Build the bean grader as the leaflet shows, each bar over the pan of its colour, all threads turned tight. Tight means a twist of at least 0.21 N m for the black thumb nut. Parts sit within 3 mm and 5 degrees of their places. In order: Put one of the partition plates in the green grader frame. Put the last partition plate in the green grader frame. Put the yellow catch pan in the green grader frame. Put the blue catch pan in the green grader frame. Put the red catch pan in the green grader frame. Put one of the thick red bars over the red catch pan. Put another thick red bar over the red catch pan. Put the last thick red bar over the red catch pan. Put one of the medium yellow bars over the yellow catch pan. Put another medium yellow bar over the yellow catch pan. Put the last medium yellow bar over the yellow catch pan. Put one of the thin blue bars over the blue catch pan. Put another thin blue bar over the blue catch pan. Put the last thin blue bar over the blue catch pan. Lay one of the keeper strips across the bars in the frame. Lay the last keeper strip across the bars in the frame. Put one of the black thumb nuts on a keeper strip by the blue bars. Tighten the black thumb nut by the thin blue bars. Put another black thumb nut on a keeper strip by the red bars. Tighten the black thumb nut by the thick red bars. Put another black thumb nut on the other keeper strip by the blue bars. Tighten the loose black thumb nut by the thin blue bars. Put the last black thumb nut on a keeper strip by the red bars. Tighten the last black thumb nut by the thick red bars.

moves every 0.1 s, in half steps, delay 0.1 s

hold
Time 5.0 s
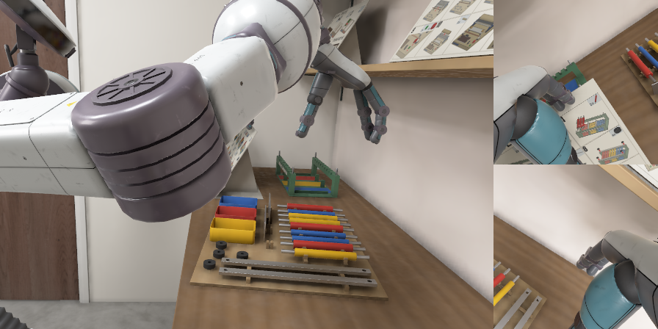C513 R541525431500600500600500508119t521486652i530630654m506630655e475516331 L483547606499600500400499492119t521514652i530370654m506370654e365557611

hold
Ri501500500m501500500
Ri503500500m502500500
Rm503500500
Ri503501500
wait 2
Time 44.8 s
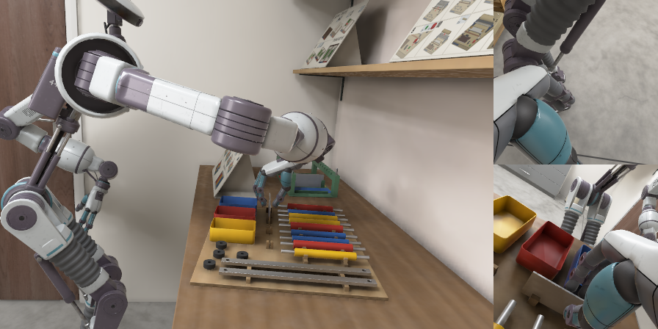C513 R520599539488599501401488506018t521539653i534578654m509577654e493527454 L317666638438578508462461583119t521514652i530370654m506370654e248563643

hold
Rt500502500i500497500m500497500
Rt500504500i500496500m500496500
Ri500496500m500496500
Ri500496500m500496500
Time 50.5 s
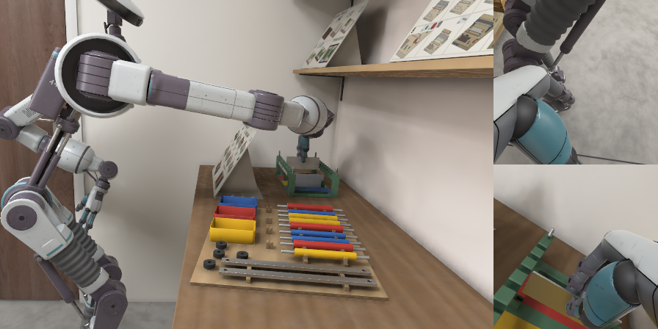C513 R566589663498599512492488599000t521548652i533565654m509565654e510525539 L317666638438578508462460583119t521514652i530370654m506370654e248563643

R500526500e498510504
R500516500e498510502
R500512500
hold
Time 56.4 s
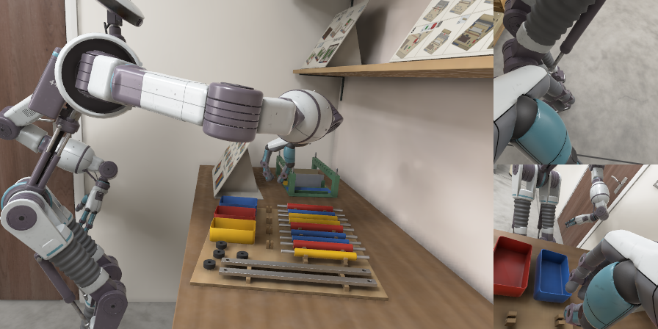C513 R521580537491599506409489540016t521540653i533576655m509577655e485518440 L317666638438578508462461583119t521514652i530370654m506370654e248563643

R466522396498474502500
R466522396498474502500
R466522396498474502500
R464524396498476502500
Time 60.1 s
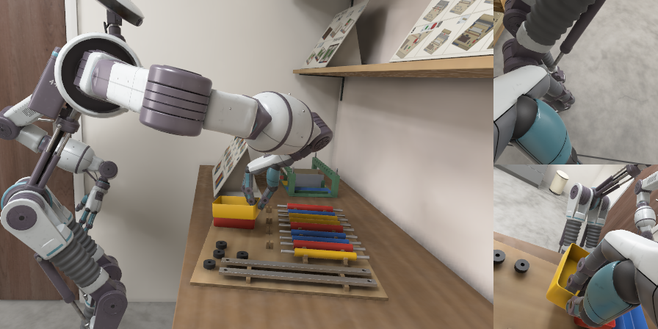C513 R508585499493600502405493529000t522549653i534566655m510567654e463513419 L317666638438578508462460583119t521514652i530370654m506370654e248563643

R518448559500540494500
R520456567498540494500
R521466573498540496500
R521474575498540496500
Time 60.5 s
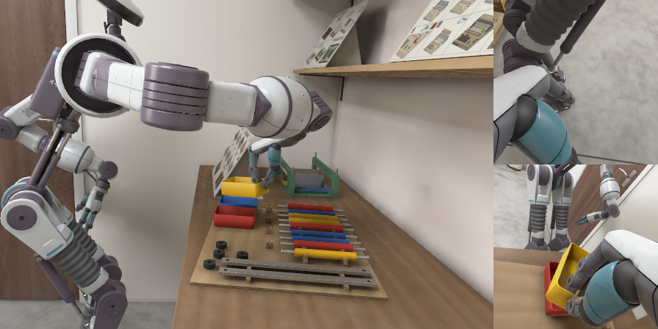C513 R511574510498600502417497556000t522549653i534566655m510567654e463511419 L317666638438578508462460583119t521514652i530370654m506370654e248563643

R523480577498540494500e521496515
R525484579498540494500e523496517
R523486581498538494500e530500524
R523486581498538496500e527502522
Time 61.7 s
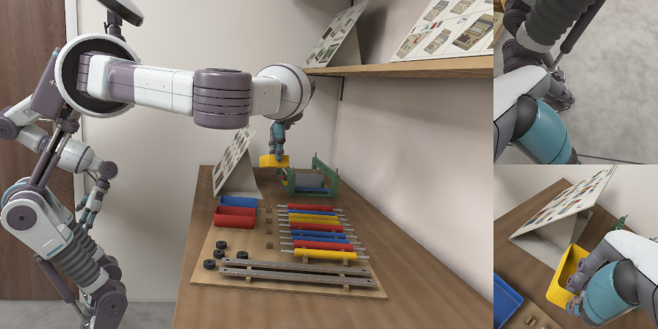C513 R527564561500599490492510599000t522549653i534566655m511567654e487512441 L317666638438578508462460583119t521514652i530370654m506370654e248563643

R525494583496538498500e546490561
R525496583496540498500e546490567
R527498581494540498500
R527498580494540498500
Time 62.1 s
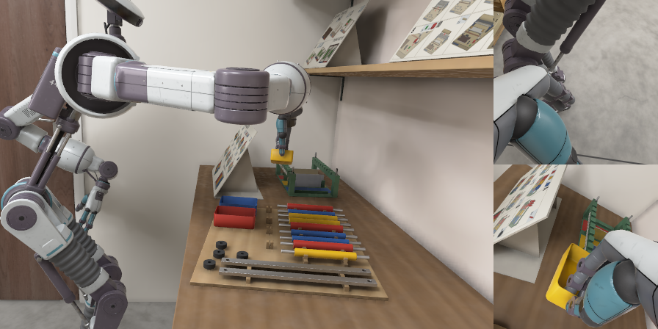C513 R532563578496599486520514597000t522549653i534566655m511567654e496510455 L317666638438578508462460583119t521514652i530370654m506370654e248563643

R527498580496540498500
R527500581496540500500
R527502581494538500500
R527504580494538500500e536486592
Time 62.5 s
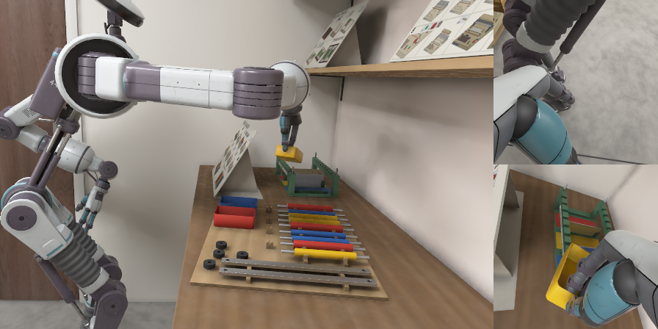C513 R537562592491598484543518588000t522549653i534566655m511567654e503509467 L317666638438578508462460583119t521514652i530370654m506370654e248563643

R527506580494540500500e532486592
R529506580496540500500t504528488m497485492e528490594
R527508579496540502500e524494595
R527508579496540502500e520494597
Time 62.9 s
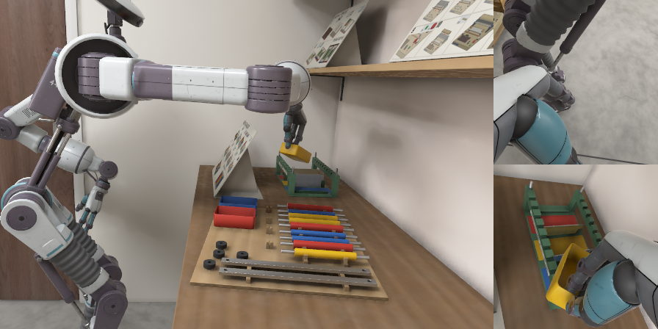C513 R542563608484597484566523572000t522549653i534566655m510567654e509507486 L317666638438578508462460583119t521514652i530370654m506370654e248563643

R527508579496540502500e516496599
R527508578496538502500e512496601
R527508579496538502500e508496602
R527510579496540502500e502498600
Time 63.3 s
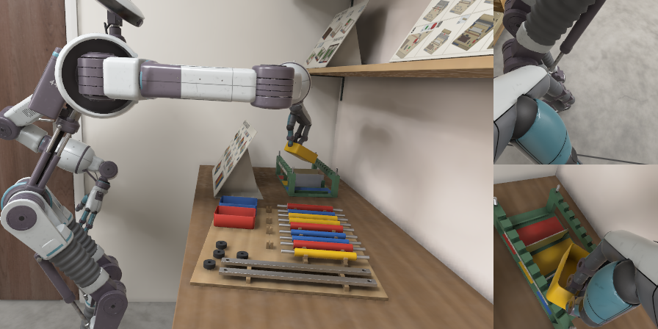C513 R548564627475596487584528547000t522549653i534566655m510567654e513506512 L317666638438578508462460583119t521514652i530370654m506370654e248563643

R527510579498540504500e498500602
R527508577498540504500
R524520569498536504500
R520532559498532502500
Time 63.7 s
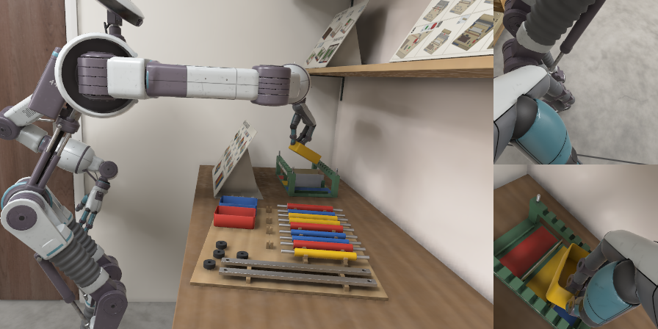C513 R553566641468595493591533524000t522549653i534566655m510567654e513506527 L317666638438578508462460583119t521514652i530370654m506370654e248563643

R512536539498524500500
R505522518
hold
hold
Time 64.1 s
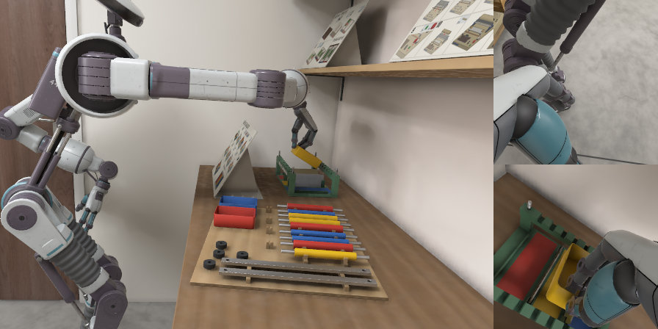C513 R555571650465594498593535508000t522549653i534566655m510567654e511509540 L317666638438578508462461583119t521514652i530370654m506370654e248563643

R500500498
R500504500500500498500
R500506500
R498508500500500496500
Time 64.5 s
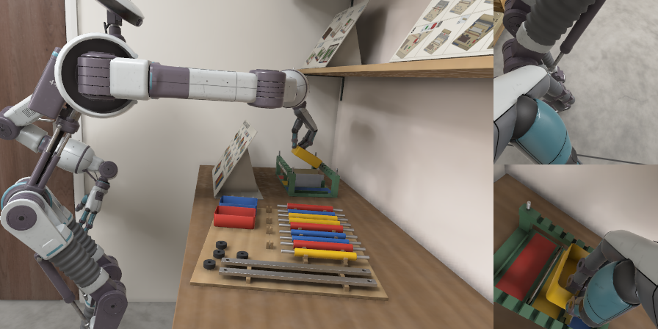C513 R555571650466594498594534508000t522549653i534566655m510567654e511509540 L317666638438578508462461583119t521514652i530370654m506370654e248563643

R496508500500500494500
R496516500
R500530500
R500544500e500516500
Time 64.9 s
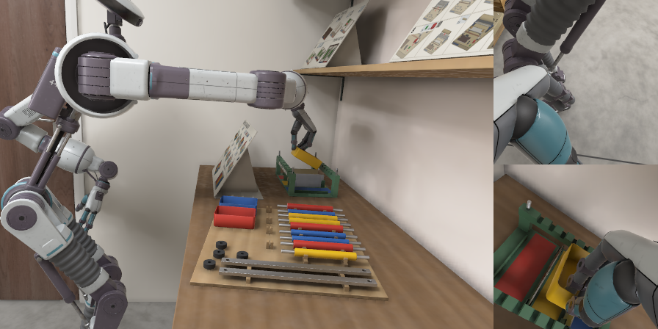C513 R555573650469595498595531508000t522549653i534566655m510567654e511509539 L317666638438578508462461583119t521514652i530370654m506370654e248563643

R500550500e500518502
R500548500e498520500
R500548500
R502550500502500502500
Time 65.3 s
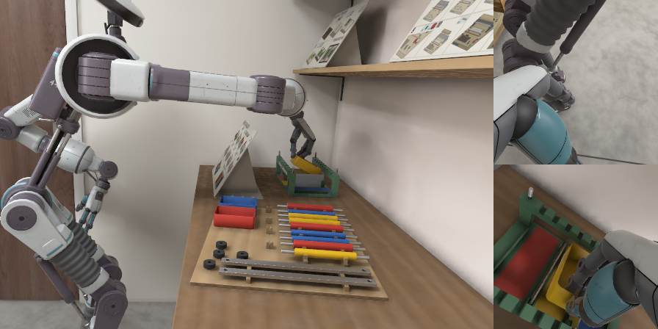C513 R555583650469595497595531508000t522549653i534566655m510567654e511514539 L317666638438578508462461583119t521514652i530370654m506370654e248563643

R500552498502498506500
R502546498503494512500
R500542498503492516500
R500542496503492514500
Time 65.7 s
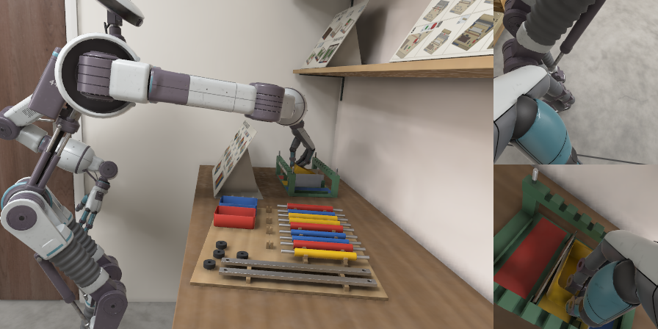C513 R555594650463593498592537511000t522549653i534566655m510566654e510522540 L317666638438578508462461583119t521514652i530370654m506370654e248563643

R500540496503494510500e498518504
R502538496502496506500
R502536496500496504500t505530487m498488494
R500532496500496504500
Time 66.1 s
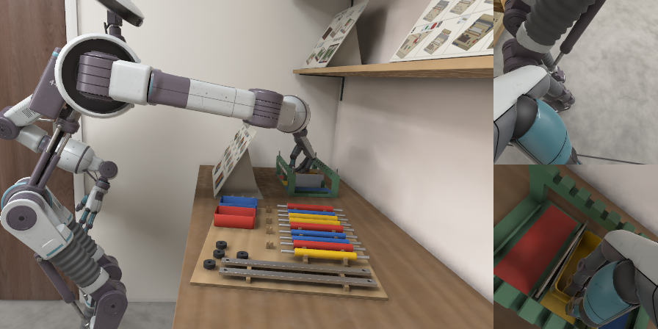C513 R555601649458591497589542515000t522547654i534565654m510565654e509524541 L317666638438578508462461583119t521514652i530370654m506370654e248563643

Rt505532486i497488495
hold
hold
hold
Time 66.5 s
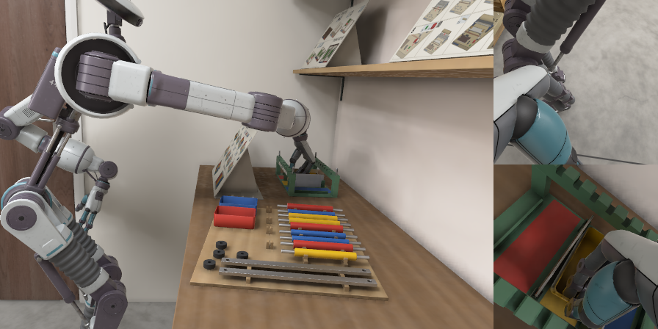C513 R555605649458591497589542517000t522545654i533564654m510565653e509526541 L317666638438578508462461583119t521514652i530370654m506370654e248563643

Rt502518495i499495498m499495498
Rt500499500i500499500m500499500
Ri500501500m500501500
R500502500500500504500
R500500500t500501500i500501500m500502500
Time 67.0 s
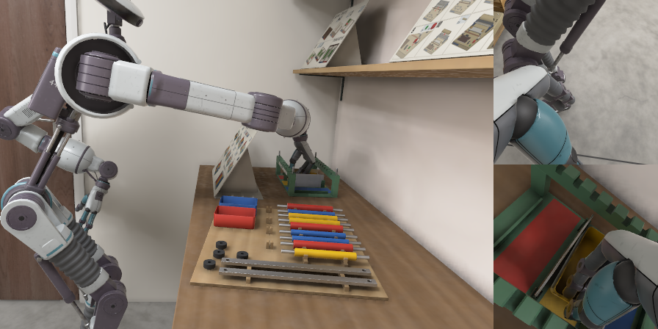C513 R555605649457590497589543517003t522542655i534565654m510565653e509527541 L317666638438578508462461583119t521514652i530370654m506370654e248563643

Rt500500499i500502500m500502500
Rt500497499i500506500m500506500
Rt500494498i500510499m500509500
Rt500495499i500511500m500509501
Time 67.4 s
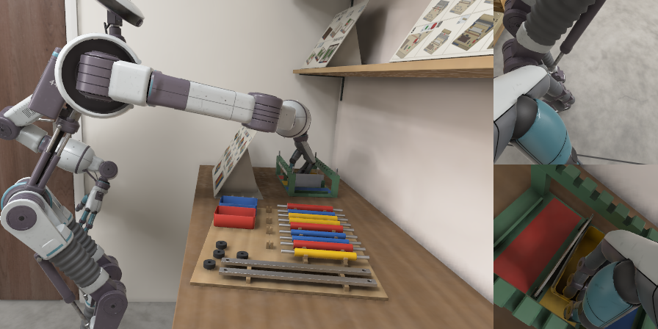C513 R554605649456590497588544517006t522541654i534567654m510568653e509527541 L317666638438578508462461583119t521514652i530370654m506370654e248563643

Rt500499499i500507500
Rt499499501i500502501
Rt499500501m499501501
R498494500
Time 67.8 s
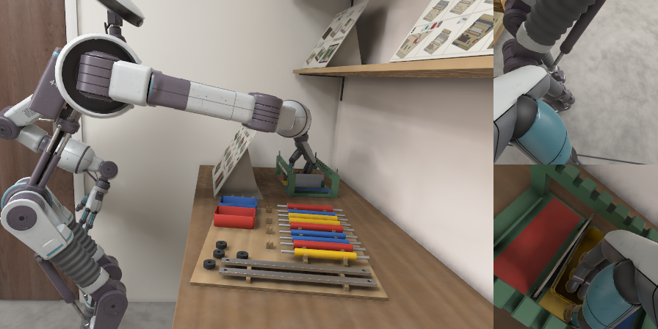C513 R555605649456590497588544517017t522539653i534577654m510576654e509527541 L317666638438578508462460583119t521514652i530370654m506370654e248563643

R498486500
R500478500
R502474500
R512480497504492500500
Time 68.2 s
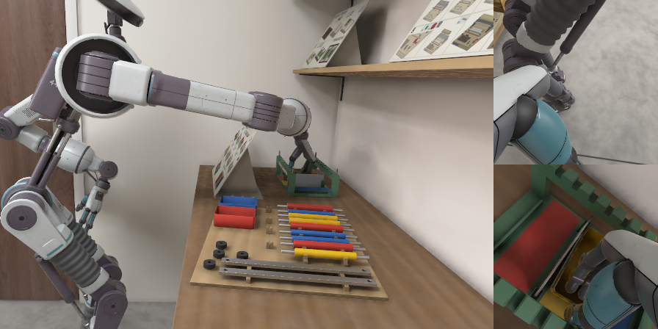C513 R555603649456590497588544517017t521540653i534576655m509577655e509526540 L317666638438578508462461583119t521514652i530370654m506370654e248563643

R528488494508482502500
R537502490512476501500
R537514490514474501500
R525524490510480501500
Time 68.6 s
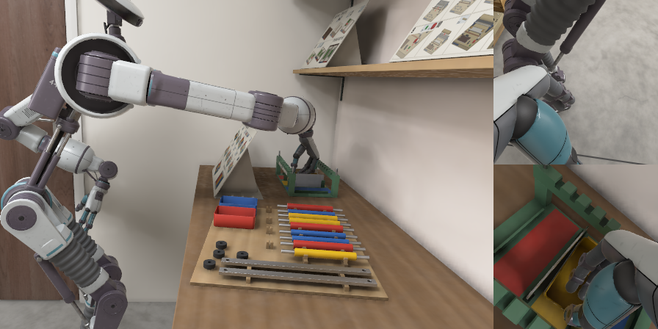C513 R559600648456590497586543528017t521539653i534576655m509577655e510526539 L317666638438578508462461583119t521514652i530370654m506370654e248563643

R508524498506488500500t500501500
R490520505504494500500
R484510507e502498496
R488500507e502494498
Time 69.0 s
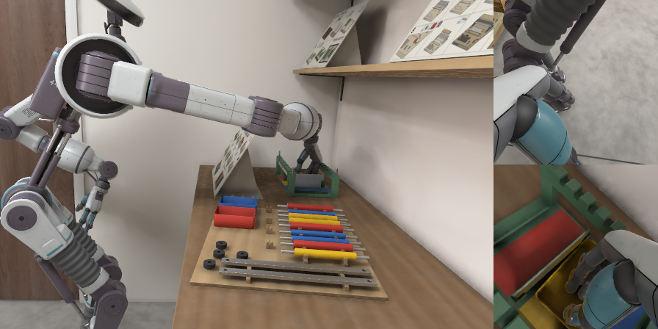C513 R562605647456590497582542540017t521539653i534576655m509577655e509530538 L317666638438578508462461583119t521514652i530370654m506370654e248563643

hold
R498502500
hold
hold
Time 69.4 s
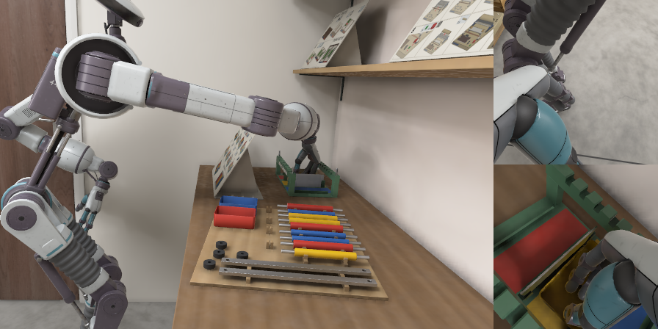C513 R560605648456590497582541540016t521540653i534576655m509577655e509529537 L317666638438578508462461583119t521514652i530370654m506370654e248563643

hold
R504500506498504500500
R509500511496506500500
R505500518
R501502516
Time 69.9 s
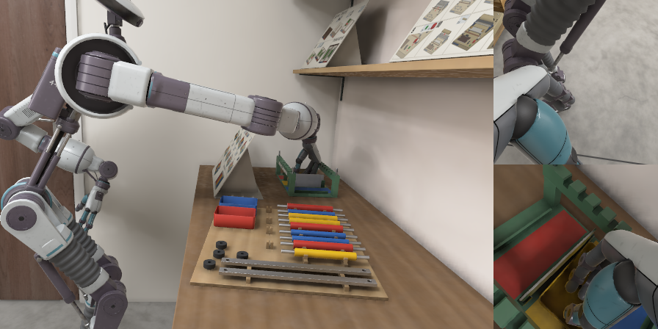C513 R561605649456590497583542537016t521540653i534576655m509577655e509529540 L317666638438578508462460583119t521514652i530370654m506370654e248563643

R499502510
hold
hold
hold
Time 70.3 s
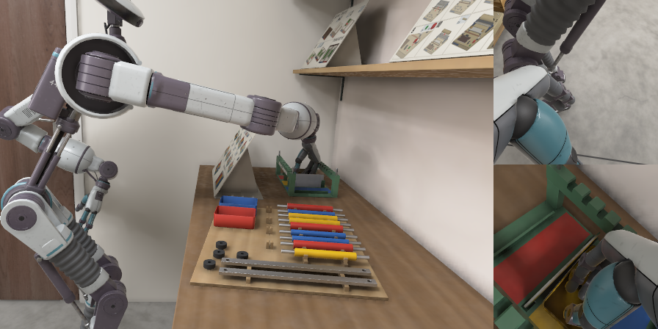C513 R561605651456590497583542537016t521540653i534576655m509577655e508529543 L317666638438578508462460583119t521514652i530370654m506370654e248563643

R500472500m500499500
R500442500
R500412494500500498500e511454481
R493406482500496498500e512450465
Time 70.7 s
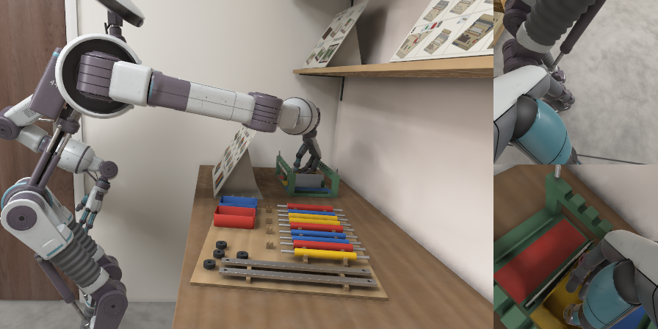C513 R561595651456590497583542537016t521540653i534576655m509576655e510524541 L317666638438578508462461583119t521514652i530370654m506370654e248563643

R483416455502486494500e518456429
R471440426501476490500
R464462404501470488500
R460468398503470488500
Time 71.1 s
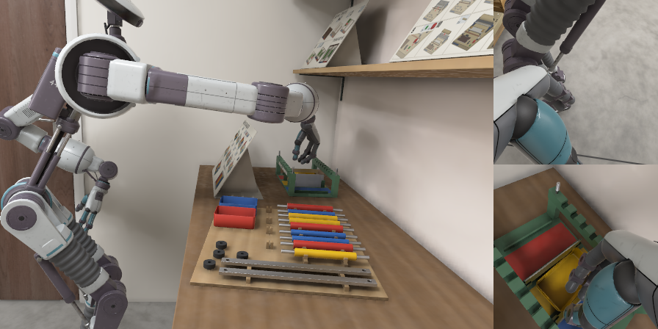C513 R556581637465593492580534549016t521540653i534576655m509576655e513517521 L317666638438578508461461583119t521514652i530370654m506370654e248563643

R454478399503470490500e496492370
R450482401505470490500e488494370
R446482403505470492500e482494375
R444488401505470492500e474500375
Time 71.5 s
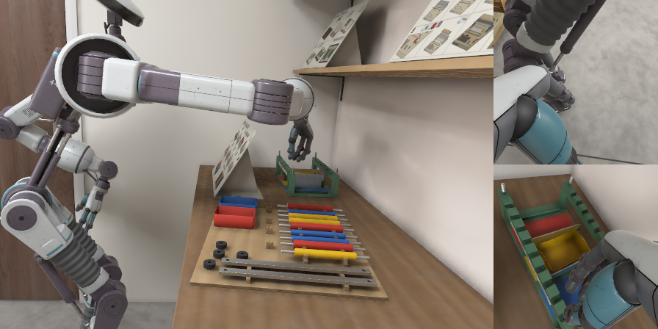C513 R548576619475596490572526564016t521540653i534576655m509576655e512516500 L317666638438578508461461583119t521514652i530370654m506370654e248563643

R440492404505470492500e469500380
R436494406507472492500e460502378
R432500408507472492500e455502383
R428502410507470492500e449502387
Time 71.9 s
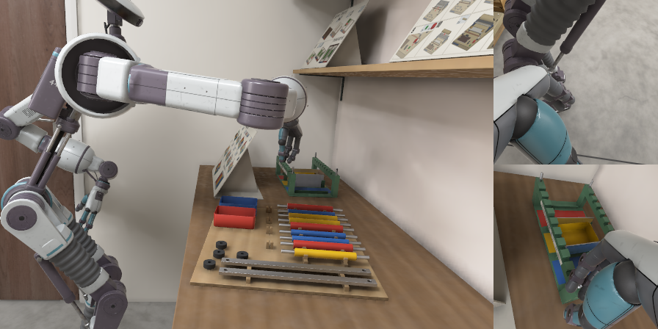C513 R535575599485598490559517579016t521540653i534576655m509576655e505516475 L317666638438578508461461583119t521514652i530370654m506370654e248563643

R424508412508470494500e443502389
R423512417510470493500e437504394
R421514419510470493500e431502394
R419518419510470495500e426500398
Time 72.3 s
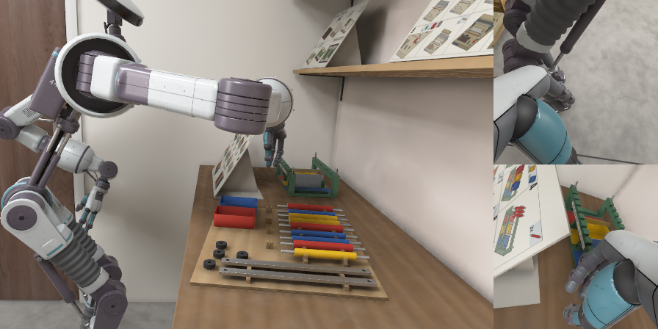C513 R520576582495600495542507591016t521540653i534576655m509576655e494516452 L317666638438578508461461583119t521514652i530370654m506370654e248563643

R417520421512470495500e420494403
R419522423512470497500
R425536426512470497500
R436552434512472497500
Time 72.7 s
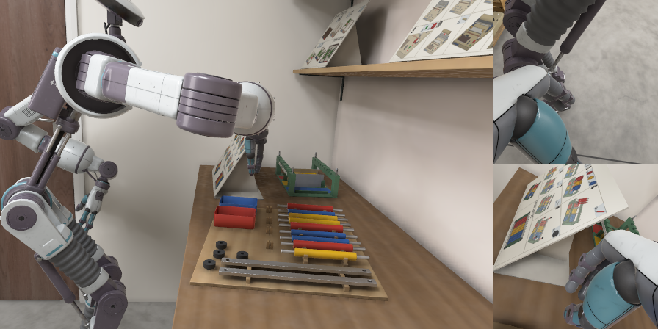C513 R501581564501600503519497598016t521540653i534576655m509576655e473515427 L317666638438578508461461583119t521514652i530370654m506370654e248563643

R455568455510476497500
R476570475508482500500
R493546490
R500518496
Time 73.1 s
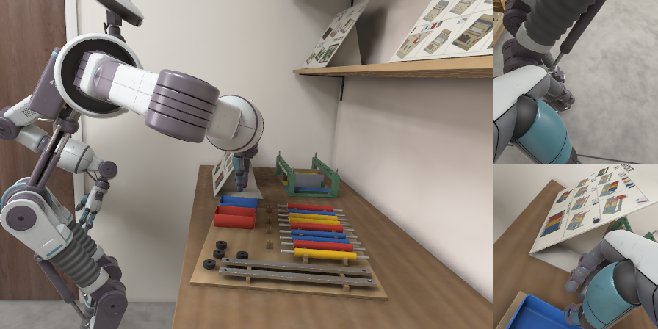C513 R495592558502600509506491599016t521540653i534576655m509576655e466516421 L317666638438578508461461583119t521514652i530370654m506370654e248563643

hold
R498500500500498500500
hold
R500500500500500500500
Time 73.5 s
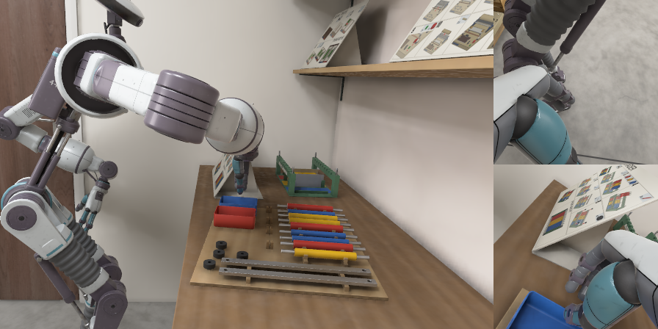C513 R495593558501600509505491599016t521540653i534576655m509576655e466516421 L317666638438578508462461583119t521514652i530370654m506370654e248563643

hold
R500500500
R500502500
R500514500
R498528500
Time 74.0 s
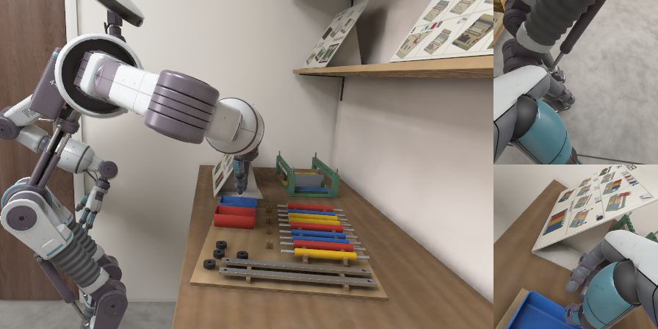C513 R495593558501600509506491599016t521540653i534576655m509576655e466516421 L317666638438578508462461583119t521514652i530370654m506370654e248563643

R498536498
R500536498
R500532498500498500500
R500526500
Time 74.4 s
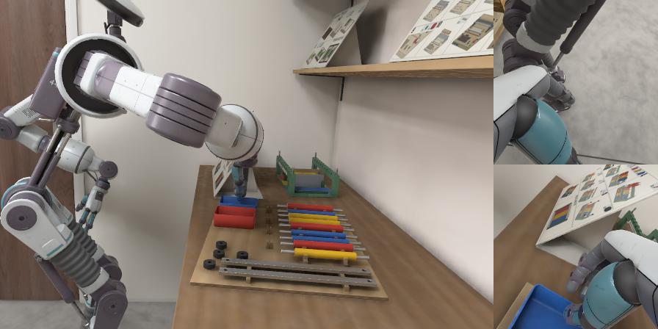C513 R495601558501600509506491599016t521540653i534576655m509576655e467519422 L317666638438578508462461583119t521514652i530370654m506370654e248563643

R500516500
hold
hold
hold
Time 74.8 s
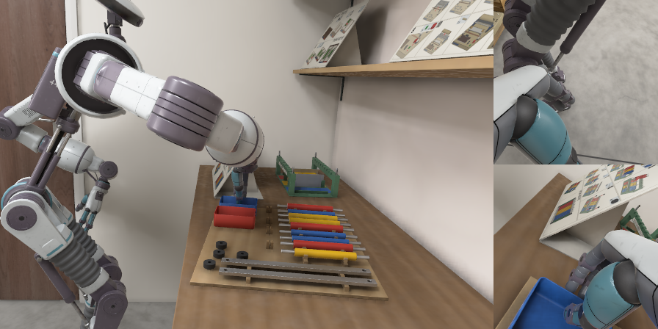C513 R495603558501600509505491599016t521540653i534576655m509576655e467519423 L317666638438578508462461583119t521514652i530370654m506370654e248563643

Rt500504500i500496500m500496500
Rt500506500i500495500m500495500
Ri500494500m500494500
Rt500506500i500494500m500494500
Rt500505500i500494500m500494500
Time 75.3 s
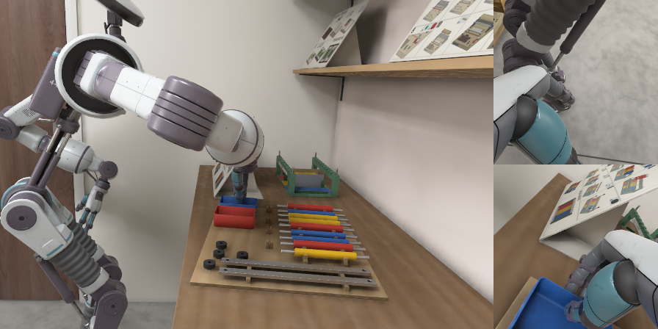C513 R495603558501600509505491599007t521544654i534572655m509571655e467519423 L317666638438578508462461583119t521514652i530370654m506370654e248563643

Rt500505500i500494500m500495500
Rt501505498i499497499m500497498
Rt502517493i498493496m499493495
R500490500500502500500t503527488i497488494m499488493
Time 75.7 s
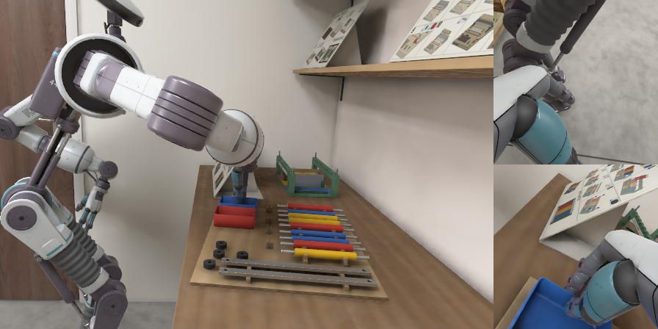C513 R495603558501600509505491599000t521547654i534567655m509567655e467519423 L317666638438578508462461583119t521514652i530370654m506370654e248563643

R500468502t504530487i497487494m499487493
R502450502502512500500t504528488i497486494
R504444504500526500500
R508448504500536500500m498487493
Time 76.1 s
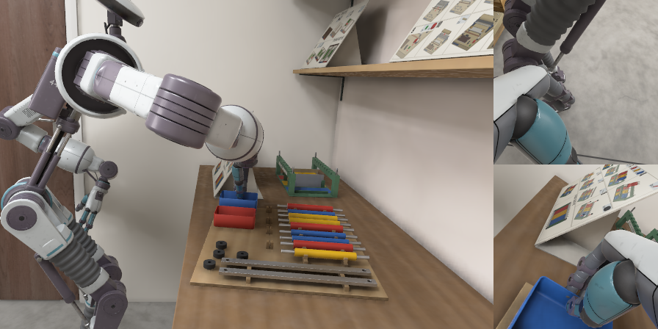C513 R495598558501600510508490599000t522550653i533567654m510567654e466518421 L317666638438578508462460583119t521514652i530370654m506370654e248563643

R510448507500538500500
R515450509500538500500e502486502
R521450513500538500500
R525454516500540498500
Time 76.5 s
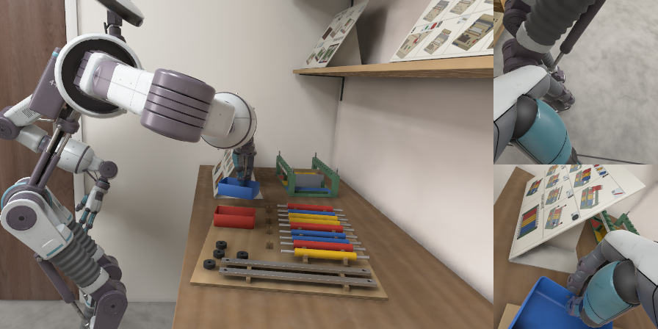C513 R497587559503600509534491594000t522549653i534567654m509567654e464515420 L317666638438578508462460583119t521514652i530370654m506370654e248563643

R525458516500540498500
R529460518500538500500
R533464520500538500500
R538468524500538498500
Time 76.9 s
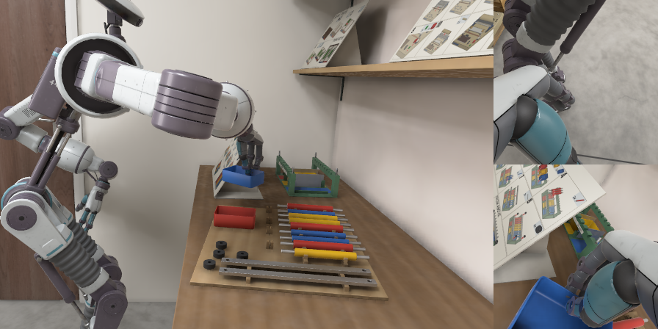C513 R503578562505600508559491580000t522550653i534567654m509567654e469515423 L317666638438578508462460583119t521514652i530370654m506370654e248563643

R538472526500538498500
R540476526498538500500
R542480526498540500500e556506559
R544484527498540498500
